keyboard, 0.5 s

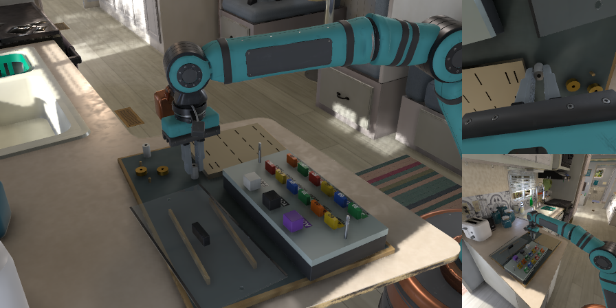R -94 567 900, 0 100 0, -88 0 -47, 15. Camera 608, -1 51 86, 100 3 0

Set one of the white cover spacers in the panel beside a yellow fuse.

> d50 r62 s49 x15
